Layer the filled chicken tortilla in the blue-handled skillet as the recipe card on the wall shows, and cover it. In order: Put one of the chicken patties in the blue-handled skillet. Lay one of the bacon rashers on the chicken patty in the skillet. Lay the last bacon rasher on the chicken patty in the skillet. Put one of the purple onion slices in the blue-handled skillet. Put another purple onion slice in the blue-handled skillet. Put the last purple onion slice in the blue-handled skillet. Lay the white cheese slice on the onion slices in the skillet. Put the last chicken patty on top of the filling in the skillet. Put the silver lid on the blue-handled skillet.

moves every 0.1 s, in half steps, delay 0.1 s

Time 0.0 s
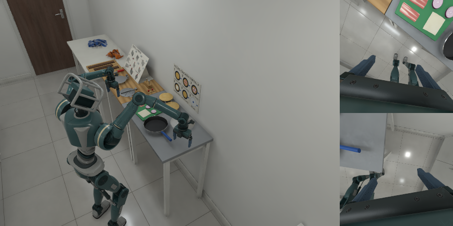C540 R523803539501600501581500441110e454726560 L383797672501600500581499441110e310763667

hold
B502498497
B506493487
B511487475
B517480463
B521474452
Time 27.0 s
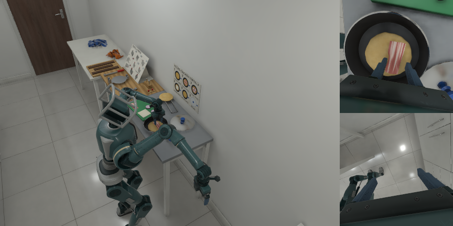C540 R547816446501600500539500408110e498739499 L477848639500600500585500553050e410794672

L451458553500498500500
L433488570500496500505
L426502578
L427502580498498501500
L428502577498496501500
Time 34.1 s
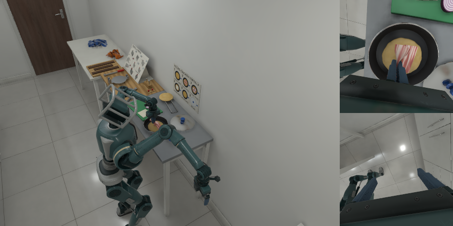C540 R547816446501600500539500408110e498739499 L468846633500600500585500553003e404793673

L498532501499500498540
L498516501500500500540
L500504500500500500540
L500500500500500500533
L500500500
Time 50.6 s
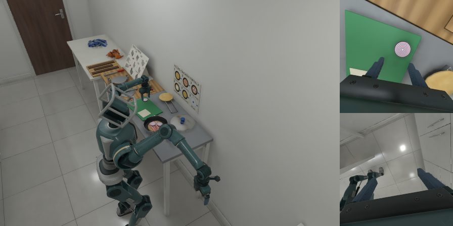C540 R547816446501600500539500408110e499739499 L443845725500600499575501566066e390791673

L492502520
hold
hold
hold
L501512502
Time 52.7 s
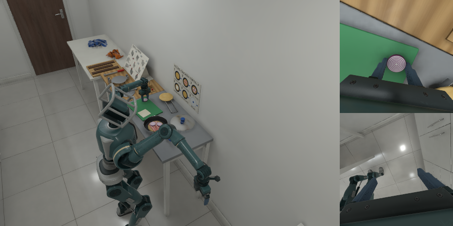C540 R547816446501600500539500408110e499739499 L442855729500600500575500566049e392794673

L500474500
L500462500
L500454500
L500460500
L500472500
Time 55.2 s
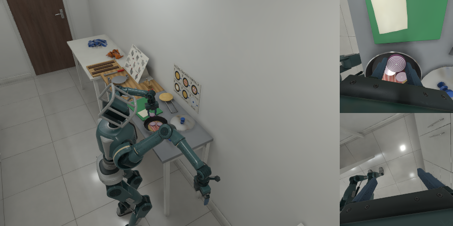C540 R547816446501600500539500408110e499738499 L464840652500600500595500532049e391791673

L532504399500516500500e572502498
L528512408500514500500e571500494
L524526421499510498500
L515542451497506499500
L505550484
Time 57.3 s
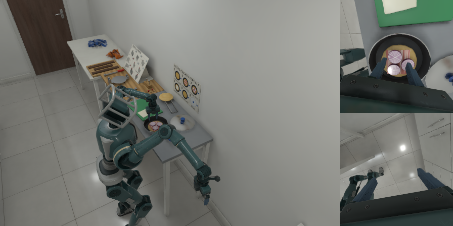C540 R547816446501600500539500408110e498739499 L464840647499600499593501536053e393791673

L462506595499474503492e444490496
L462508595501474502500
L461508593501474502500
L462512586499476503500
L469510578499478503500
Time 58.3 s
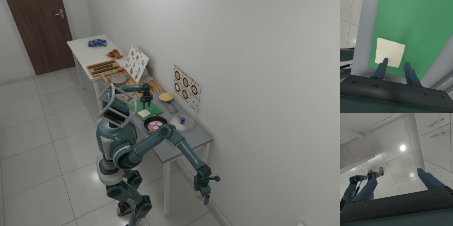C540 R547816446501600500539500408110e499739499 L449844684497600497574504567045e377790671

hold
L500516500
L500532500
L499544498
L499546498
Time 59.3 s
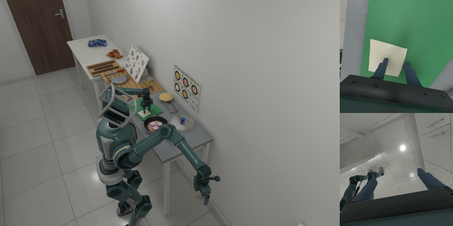C540 R547816446501600500539500408110e499739499 L449855684498600497574504567045e377791671

L495504496
L491502491499502503488
L487502489
L488502490498500501478
L488502490
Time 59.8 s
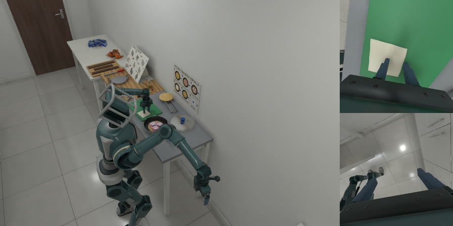C540 R547816446501600500539500408110e499739499 L448855682497600497575504566029e375791671

L491502491500500500490
L492502493500500500490
L495502496
L496502497500500500497
hold
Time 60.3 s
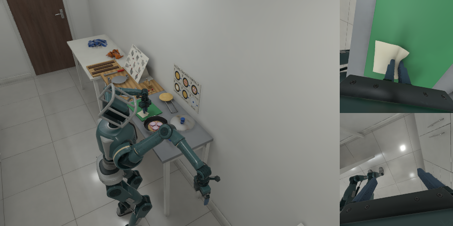C540 R547816446501600500539500408110e499739499 L446855680497600497575504566008e373790670

hold
L500502500499498503495
hold
L501502502500500500500
hold
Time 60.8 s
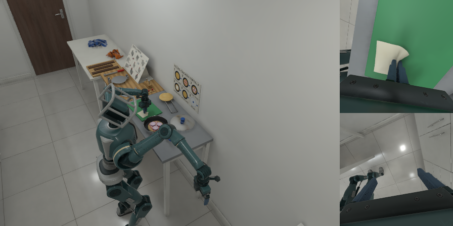C540 R547816446501600500539500408110e499739499 L445855680496600497574505567004e374791671

L501500502
L499486498
L495468496
L492444493
L491428491
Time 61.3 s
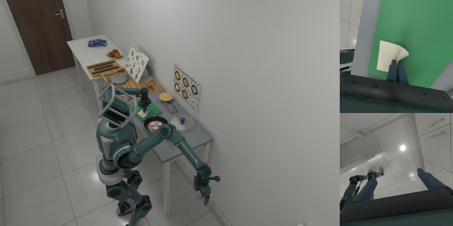C540 R547816446501600500539500408110e499739499 L445848679497600497574504567004e372790670

L490424490
L490426490
L492440493
L493460495
L496482497
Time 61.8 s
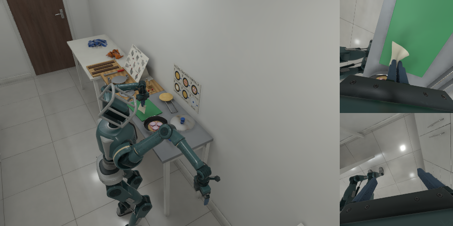C540 R547816446501600500539500408110e499739499 L442831677497600497574505567004e370788669

L500494500
hold
hold
hold
hold
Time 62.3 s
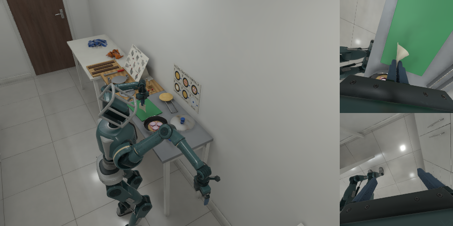C540 R547816446501600500539500408110e499739499 L442830677496600497574505567004e370788670

hold
hold
L507498483500502500500
L516496462500504500500
L526494438500506500500
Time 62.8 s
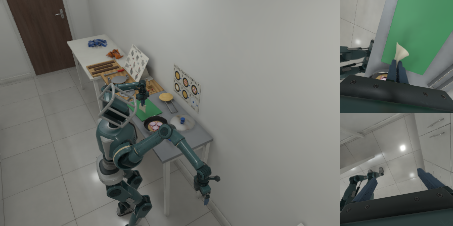C540 R547816446501600500539500408110e499739499 L443830674497600497575505566004e370788670

L536492419500510500500
L541492408500512500500
Re498500501 L543494402498512501500e559494514
L542498400497510499500
L543498402499510498500
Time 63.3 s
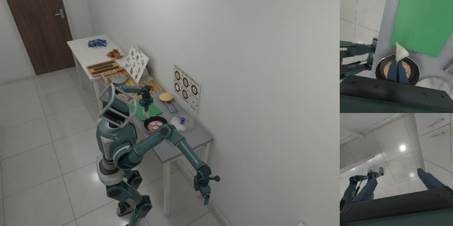C540 R547816446501600500539500408110e499739499 L454828648496600498581504558004e386788673

L541504403500512500500
L540510413498512501500
L530532445
L520552478
L520554503499502498500
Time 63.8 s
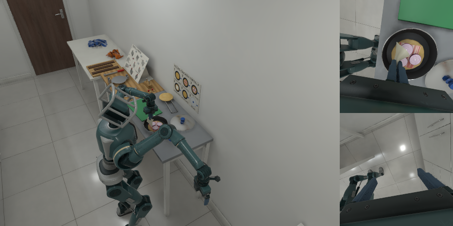C540 R547816446501600500539500408110e499739499 L463835630495600497585505552004e403790673

L525546514
L531540520
L534536521
L532534521
L531534520
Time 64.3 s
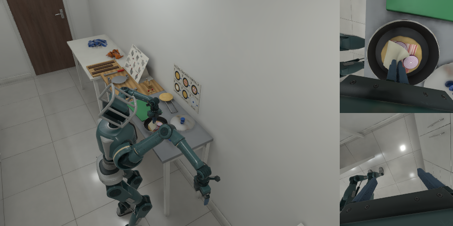C540 R547816446501600500539500408110e499739499 L471846635496600497585505552004e407794672

L526530515
L523524513502500499514
L521512514
L521502514500500500520
L517500511
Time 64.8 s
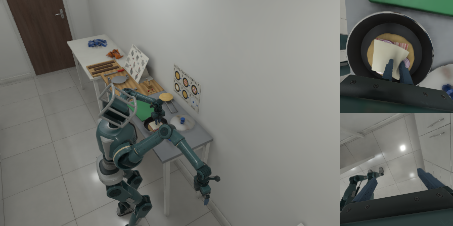C540 R547816446501600500539500408110e499739499 L478851639496600497585505552026e411796671

L514500509500500500516
L507500505
L504500503
hold
hold
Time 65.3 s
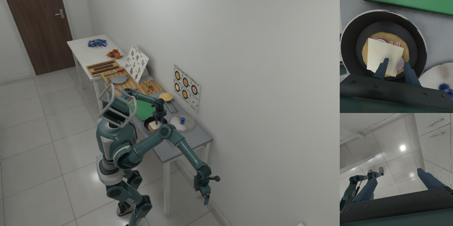C540 R547816446501600500539500408110e499739499 L480851640496600497585505552042e412796671

hold
L500482500e503484501
L499464503e496482502
L500450516502502495500e490480503
L497450533504504491503
L495466564507506483500
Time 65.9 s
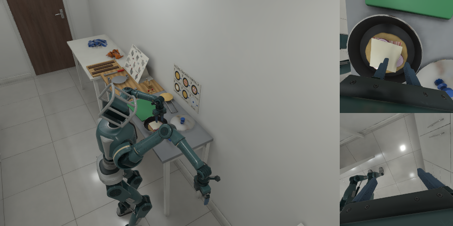C540 R547816446501600500539500408110e499738499 L480844642498600498586503551042e411793672

L495486589509508475500
L493500601512508471500
L494502603513510470506
L494502603513510470500
L494500603512508471500
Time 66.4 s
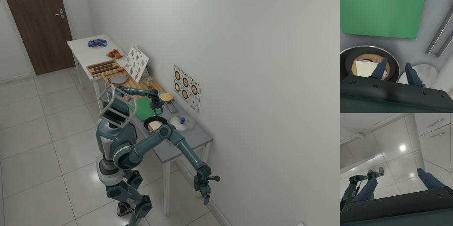C540 R547816446501600500539500408110e498739499 L478840664520598506587479544051e393792673

L493500606511508469500
L494500603513510468505
L493500601513510470500
L493500601512510471505
L493502601512510471500
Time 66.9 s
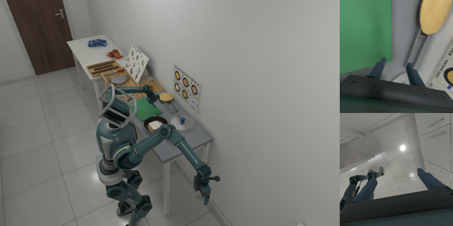C540 R547816446501600500539500408110e498739499 L477840696550585514580448531061e375791671

L495504600512510471504
L493504601513510468500
L492504600513508468505
L491504593513508473500
L493504585512508476500
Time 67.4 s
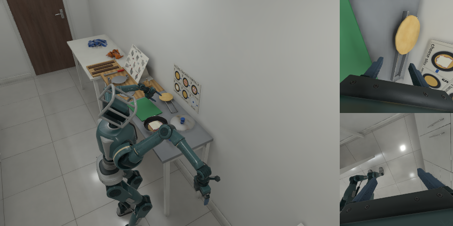C540 R547816446501600500539500408110e498739499 L475841723573566517564425519070e375793671

L495502564508506482500
L498500542507504487500e523508506
L500500518
L500500504501500497500
hold
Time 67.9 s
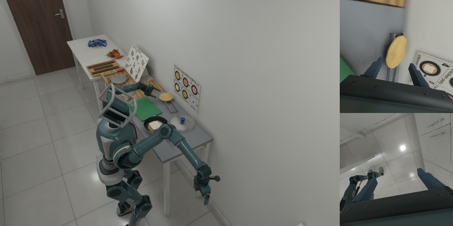C540 R547816446501600500539500408110e499739499 L474841736581555517554417511070e380795672

hold
L510510502
L521520505
L529530507
L532532508
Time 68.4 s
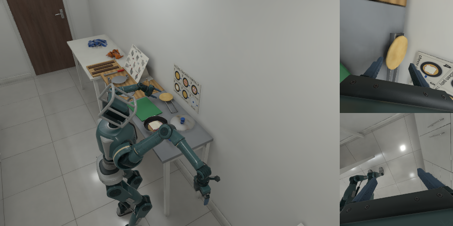C540 R547816446501600500539500408110e499739499 L476843736582555517554417512070e382796672

L531526506
L526518506
L524510507
L522504507500500500487
hold
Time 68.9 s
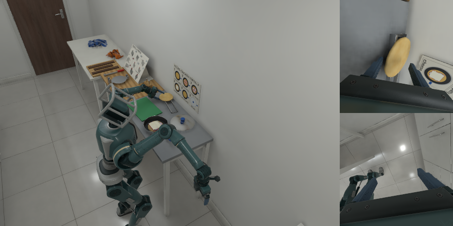C540 R547816446501600500539500408110e499739499 L484849738581555517554417512070e394801672

L503498501502500499479
L493488499
L495484498500500500483
L500482500
L503484501500500500483
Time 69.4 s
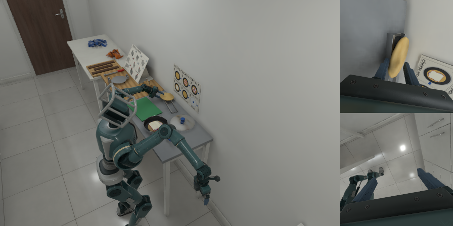C540 R547816446501600500539500408110e499739499 L485847738582555517554417511032e393800673

L500482500
L503480501500500500486
L503480501
L504482500
L503490501
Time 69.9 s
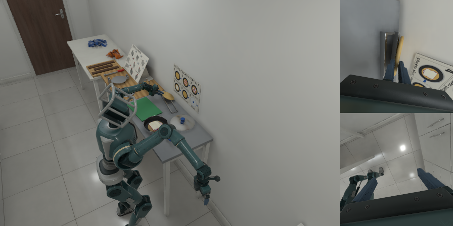C540 R547816446501600500539500408110e499739499 L486842739582555517554416512011e392798673

hold
hold
L500500500500500500496
L500500500500500500504
hold
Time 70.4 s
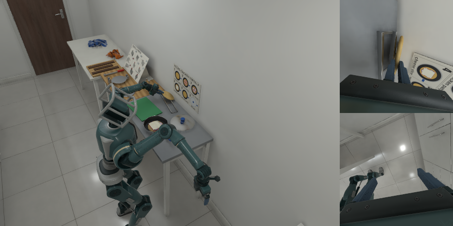C540 R547816446501600500539500408110e499739499 L486841739582554517553416512010e392798673

hold
L497500499
L495488498
L492474498
L488454499
L487442498
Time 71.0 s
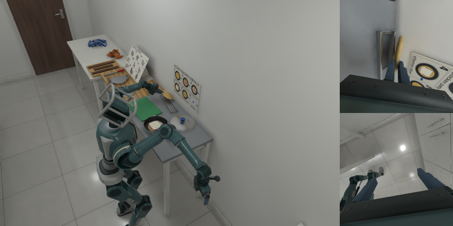C540 R547816446501600500539500408110e499739499 L484836738581556517554417512010e390796673

L487450498
L494466497
L497482499
hold
hold
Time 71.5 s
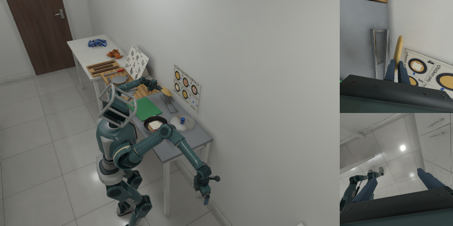C540 R547816446501600500539500408110e499739499 L482828738582555517554417512010e387793673

hold
L497498481500506500500
L494494460500512500500
L491490432500520500500
L489488408501528502500
L487488396501532502500
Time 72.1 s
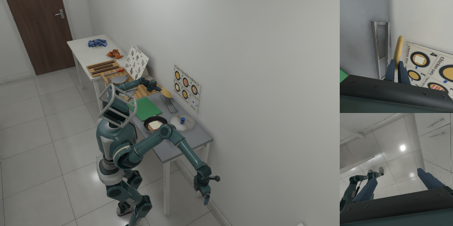C540 R547816446501600500539500408110e499739499 L481827730582556510555417507010e381792672

L484490390500534500500
L483492387498534501500
L484492386499534503500
L484494386501536502500
L483496387501536502500
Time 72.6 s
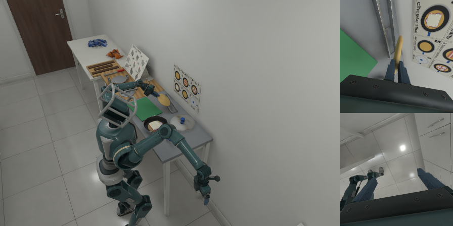C540 R547816446501600500539500408110e499739499 L476825697580558483556418487010e367788668

L483496387499534503500
L483496387499534503500e481498494
L481496388501536502500e486502494
L482496390500536500500e489500497
L481496388498534501500e495498498
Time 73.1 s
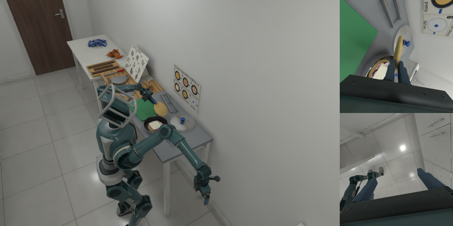C540 R547816446501600500539500408110e498739499 L471824667569560460551420468010e361787666

L480498390499534503500e497500499
L481508406499530503500
L486518428498522501500
L492528459500512500500
L497530486
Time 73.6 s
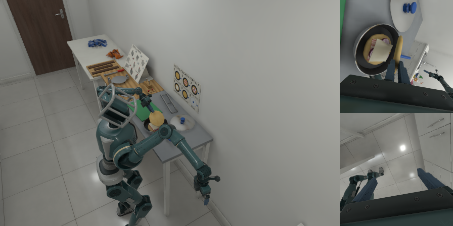C540 R547816446501600500539500408110e499739499 L466827642555561443543421456010e361787666

L500520500
L501508502
L500500500498500501500
hold
hold
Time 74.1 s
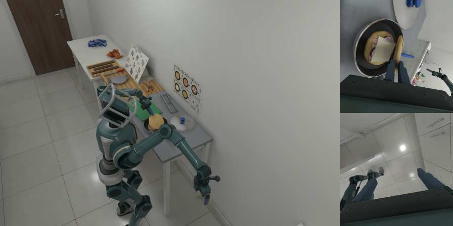C540 R547816446501600500539500408110e499739499 L466830642554561443543421456010e362787666

L502506499
L504514498
L502518499
L501516497500500500514
hold
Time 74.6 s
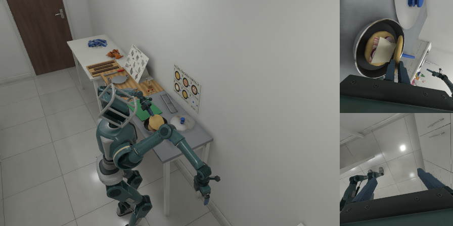C540 R547816446501600500539500408110e499739499 L467833642555561443543421456010e363788667

L499502498
hold
L498504501501500502510
L496518505509500509500
L493532508517500516511
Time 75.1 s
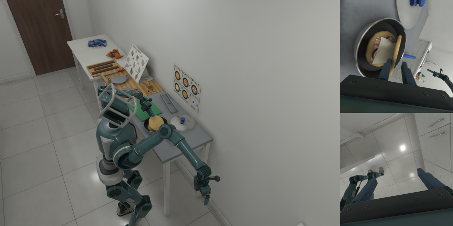C540 R547816446501600500539500408110e499739499 L467835641554562443543421456032e363788667

L493538508519500519500
L494540506520500521511
L496540502522500520500
L498540501523500522511
L500530500524502523500
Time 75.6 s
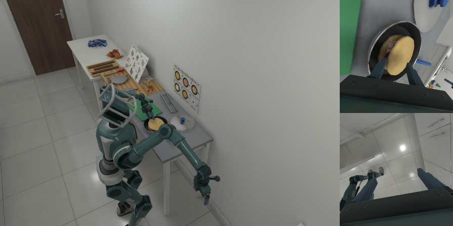C540 R547816446501600500539500408110e499739499 L465845643542579456555439443054e367789669

L502518499525502525510
L499508503528500526500
L498502505527498524500
L497500504516498514500
L498500501505500504500
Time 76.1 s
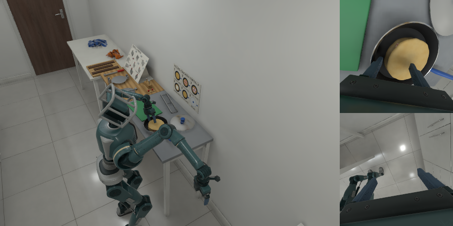C540 R547816446501600500539500408110e499739499 L465849643521595479566470431072e380793672

hold
hold
L502482499
L502464499
L513454500501494502500e516488505
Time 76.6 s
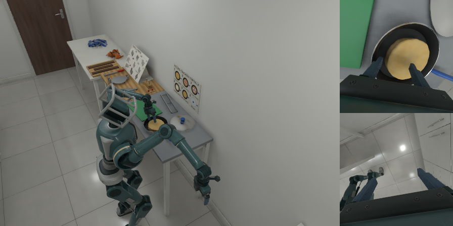C540 R547816446501600500539500408110e499739499 L465845644520596479566471431072e380792672

L529456503500484504500
L546470505501474506500
L557486508502468508500
L561494508502466508500
L561494508502464508500
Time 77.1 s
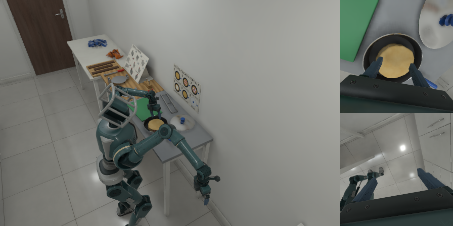C540 R547816446501600500539500408110e499739499 L475839645519597484581476446072e391791673

L561494508502464508500
L561496508502464508496
L561496508501464506500
L560496506501466506500
L560496506502466508500e568490484
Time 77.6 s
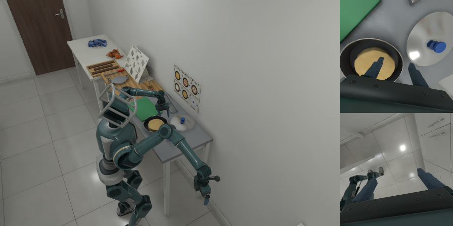C540 R547816446501600500539500408110e499739499 L492837647515598491596483476068e410792672

L562498505502464508500e567490480
L561498508502464508500e563490478
L560500506502466508494
L560502506503466505500
L560504506503464505500
